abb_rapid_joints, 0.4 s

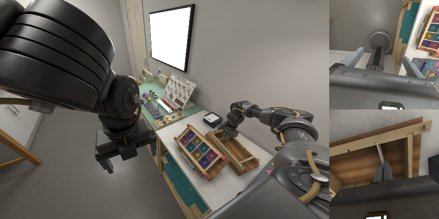R joints 61 69 -81 64 -69 -1 -2, 426 -656 919, 0 0 -100, 100 -7 0, 2. L joints 137 -1 -95 120 -58 37 -140, 316 -19 1285, 0 0 -100, 0 -100 0, 110. Torso joints 876. Base. Camera 129 -35 1586, 73 -32 -60, -40 -91 0
T_ROB_R: MoveAbsJ [60.9,69.3,-80.8,63.9,-69.4,-1.0,-2.3], vmax, fine, tool0;
T_ROB_R: g_MoveTo 2.2;
T_ROB_L: MoveAbsJ [136.9,-0.7,-94.9,120.3,-57.9,36.6,-140.3], vmax, fine, tool0;
T_ROB_L: g_MoveTo 110.0;
Set_torso [876.3];
Set_base [0.0,0.0,0.0];

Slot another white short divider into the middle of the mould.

T_ROB_R: MoveAbsJ [61.1,69.6,-80.7,64.4,-69.7,-1.1,-2.2], vmax, fine, tool0;
T_ROB_R: g_MoveTo 14.2;
Set_base [-0.1,0.0,0.0];
